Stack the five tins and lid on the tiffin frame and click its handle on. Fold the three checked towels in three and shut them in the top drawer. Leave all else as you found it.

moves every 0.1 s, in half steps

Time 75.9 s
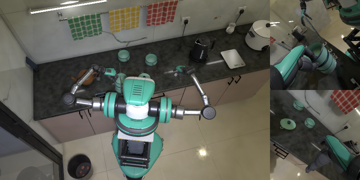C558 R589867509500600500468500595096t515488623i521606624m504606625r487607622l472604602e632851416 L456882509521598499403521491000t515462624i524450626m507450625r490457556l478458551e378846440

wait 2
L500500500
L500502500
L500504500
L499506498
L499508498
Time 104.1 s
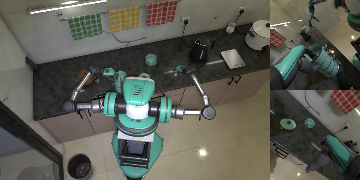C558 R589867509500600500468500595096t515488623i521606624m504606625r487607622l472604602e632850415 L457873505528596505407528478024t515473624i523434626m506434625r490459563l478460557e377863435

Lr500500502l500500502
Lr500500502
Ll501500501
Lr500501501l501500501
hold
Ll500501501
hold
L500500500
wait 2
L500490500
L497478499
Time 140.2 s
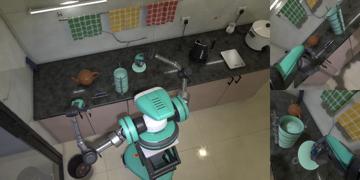C558 R508849525500600499423500564016t515530624i523560625m506561625r490542556l478541551e598845501 L404852427500600508502508400024t515473624i524433626m506434625r490460566l478461560e423866344

R467426481502506499500e453450495
R459432478502506499500e452450489
R450442477500506500500
R440454475500506500500
R430468473
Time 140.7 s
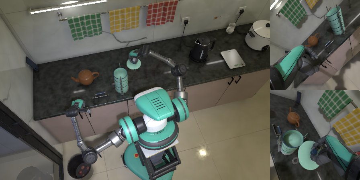C558 R496833519500600499427501568016t515530624i523560625m506561625r490542556l478541551e583832498 L404852427500600509502509400024t515473624i524433626m506434625r490460566l478461560e423866345

R426484471
R424494472
R425498473
R431502475e446484478
R442504479
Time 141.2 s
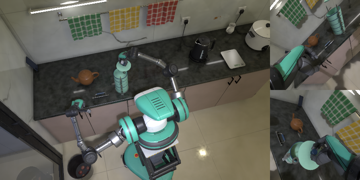C558 R476831512501600499427501568016t515530624i523560625m506561625r490542556l478541551e566827493 L404852427500600509502509400024t515473624i524433626m506434625r490460566l478461560e423866345

R461514486
R480524492
R492524497
R498516501
hold
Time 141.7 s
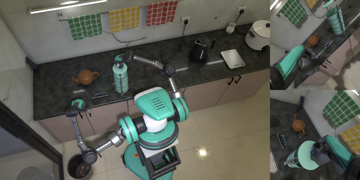C558 R470836510500600500427500568016t515530624i523560625m506561625r490542556l478541551e562829492 L404852427500600509502509400024t515473624i524433626m506434625r490460566l478461560e423866345

R502502499
hold
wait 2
R500500500
R498504501500502500500
R498508501
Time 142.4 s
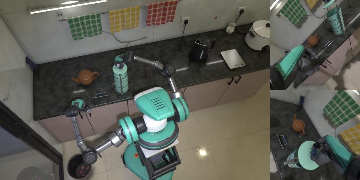C558 R470837510500600500427500569016t515530624i523560625m506561625r490542556l478541551e562829493 L404852427500600509502509400024t515473624i524433626m506434625r490460566l478461560e423866345

R498510501
R500510500
R502512499
R502512499
R500510500
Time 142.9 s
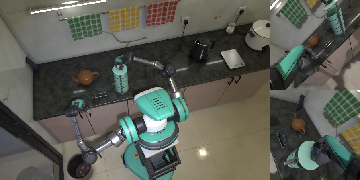C558 R470840510500600500428500569016t515530624i523560625m506561625r490542556l478541551e563831494 L404852427500600509502509400024t515473624i524433626m506434625r490460566l478461560e423866345

R500508500
R500510500
R502512499
R502512499
R500510500
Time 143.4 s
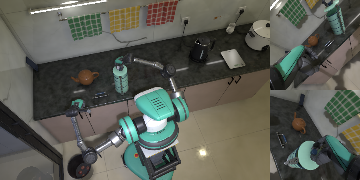C558 R470843510500600500428500569016t515530624i523560625m506561625r490542556l478541551e564833495 L404852427500600509502509400024t515473624i524433626m506434625r490460566l478461560e423866345

R500510500
R500508500
hold
hold
hold
R501518497
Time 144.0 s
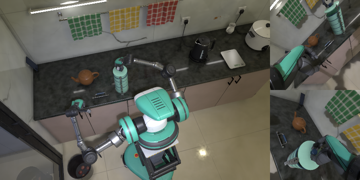C558 R470845510500600500428500569016t515530624i523560625m506561625r490542556l478541551e564834495 L404852427500600509502509400024t515473624i524433626m506434625r490460566l478461560e423866345

R501534497500498500500
R502528499
hold
hold
hold
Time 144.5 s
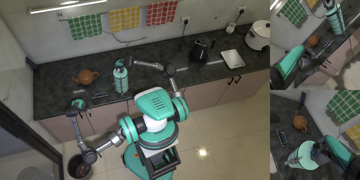C558 R470850510500600500427500568016t515530624i523560625m506561625r490542556l478541551e565837497 L404852427500600509502509400024t515473624i524433626m506434625r490460566l478461560e423866345

hold
R500500500
R500502500
R500506500e504496500
R500506500
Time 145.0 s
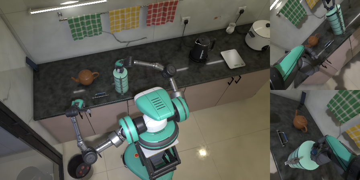C558 R470851510500600500427500568016t515530624i523560625m506561625r490542556l478541551e566837497 L404852427500600509502509400024t515473624i524433626m506434625r490460566l478461560e423866344

R502504499
R502508499
R501506502
R501506502
R500506500
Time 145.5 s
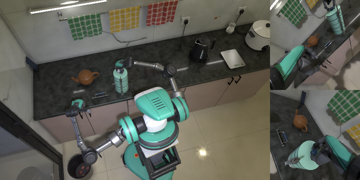C558 R470853510500600500427500568016t515530624i523560625m506561625r490542556l478541551e566837497 L404852427500600509502509400024t515473624i524433626m506434625r490460566l478461560e423866344

R502506499
R500498500
R500498500
hold
hold
hold
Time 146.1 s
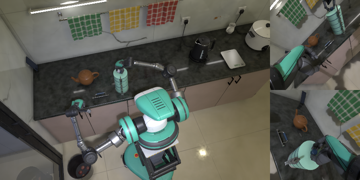C558 R470853510500600500427500568016t515530624i523560625m506561625r490542556l478541551e566837497 L404852427500600509502509400024t515473624i524433626m506434625r490460566l478461560e423866344

hold
Rt500511497i499494498m500495498
Rt500501500i500499500m500499500
Rt500499500i500501500m500501500
Rt500499500i500502500m500502500
Rt500499500i500502500m500502500
Rt500498500i500503500m500503500
Rt500492500i500509500m500510500r500500502l500500502
Rt500493500m500509500r500498506l500499503
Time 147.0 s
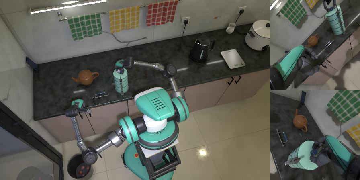C558 R470853510500600500427500568031t515523624i524569625m506570625r490542558l478541552e566837497 L404852427500600509502509400024t515473624i524433626m506434625r490460566l478461560e423866344

Rt500496500m500505500l501498506
Rm500501500r500500503
Rr500500502l500500503
Rr500500502l500500502
Rr500499503
Rr500500502
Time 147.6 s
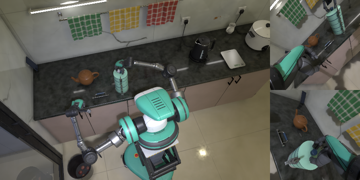C558 R470853510500600500427500568037t515521624i524572625m506572625r490540565l478539558e566837497 L404852427500600509502509400024t515473624i524433626m506434625r490460566l478461560e423866344

Rr500500502l501500501
R500494500
R500484500
R501468497
R501454497
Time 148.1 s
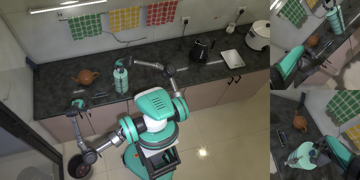C558 R470848510500600500427500568037t515521624i524572625m506572625r490540566l479539559e566836497 L404852427500600509502509400024t515473624i524433626m506434625r490460566l478461560e423866344

R508440498
R520430494501498502500
R543442491502496504500
R571470485502492504500
R590494482502490504500e588514522
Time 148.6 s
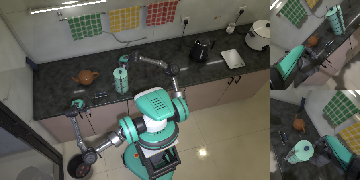C558 R481835507498600501424497565037t515521624i524572625m506572625r490540566l479539559e571831496 L404852427500600509502509400024t515473624i524433626m506434625r490460566l478461560e423866344

R596506481503490505500
R595510480503490505500
R594512481502490504500
R594512481502490504500
R594512481502490504500
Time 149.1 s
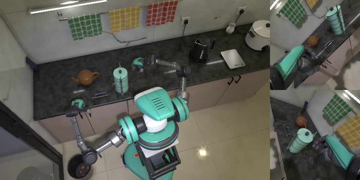C558 R506838503492600504419491558037t515521624i524572625m506572625r490540566l479539559e596839500 L404852427500600509502509400024t515473624i524433626m506434625r490460566l478461560e423866344

R595510480502490504500e591528484
R595510480502490504500e591526475
R594512478502490504500e593530467
R593512479502490504500e591532459
R589510481502490504500e589526449
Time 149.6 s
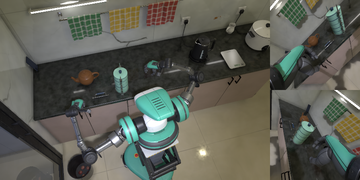C558 R531841498487599507415485551037t515521624i524572625m506572625r490540566l479539559e622848492 L404852427500600509502509400024t515473624i524433626m506434625r490460566l478461560e423866344

R579508484502492504500e582526446
R567508486501492502500e565518448
R554506490501494502500e551512451
R539504493501496502500e538510460
R526502493
